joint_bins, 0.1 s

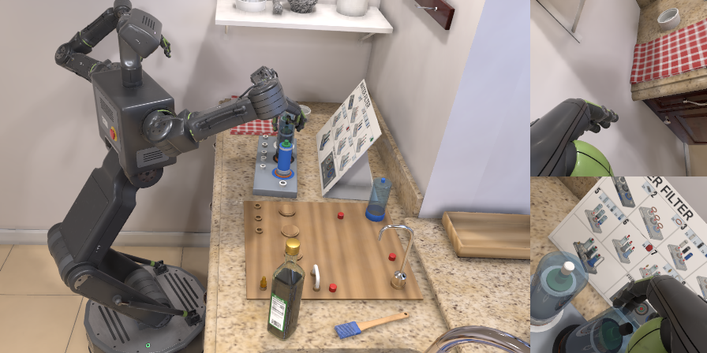R joints 128 38 -120 112 78 -75 93, 502 -179 162, 0 0 -100, 94 -35 0, 66, tips 15 6 124, 24 87 126, 6 87 126, -10 40 64, -22 39 59. L joints 112 107 -62 131 103 -98 26, 260 404 250, 0 -1 -100, -100 0 0, 96, tips 15 12 123, 21 -106 124, 4 -106 125, -13 -107 122, -28 -104 102. Torso joints 420. Base. Camera -466 -1403 1022, 48 67 -57, 83 -55 7

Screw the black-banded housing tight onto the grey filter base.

127 139 129 127 134 148 84 175 128 128 128 128 128 128 128 128 128 128 128 128 128 128 128 128 128 128 128 128 128 128 255 128 128 128 128 128 128 128 128 128 128 128 128 128 128 128 128 128 128 128
